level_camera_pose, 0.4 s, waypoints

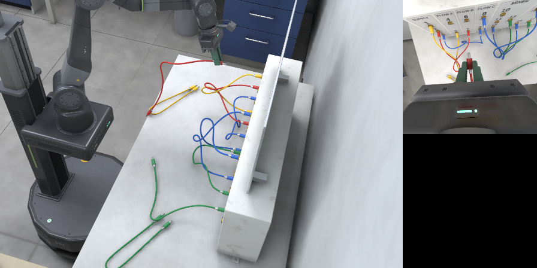R 124 1030 1233, 31 95 -11, -32 -1 -95, 12. Base. Camera 2190, 5 76 65, 100 -6 0
R531758558531595489468499405012 B500500500

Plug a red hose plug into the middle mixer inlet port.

R537779523532594491473500404000
